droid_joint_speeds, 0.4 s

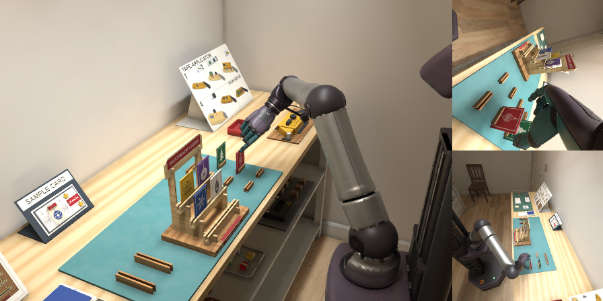R joints 45 37 -24 68 60 97 -161, 465 -373 120, 56 -10 -82, 18 98 0, 53, tips 15 1 124, 15 93 125, 6 43 74, -10 40 66, -21 39 60. Torso joints 501. Base. Camera 160 902 796, 25 -84 -47, -96 -27 -2

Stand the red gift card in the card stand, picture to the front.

[-0.02, 0.08, 0.03, -0.01, 0.02, -0.08, -0.03, 0.45, 0.000, 0.000, 0.000, 0.000, 0.000, 0.000, 0.000, 0.000, 0.000, 0.000, 0.000, 0.000, 0.000, 0.000, 0.000, 0.000, 0.000, 0.000, 0.000]
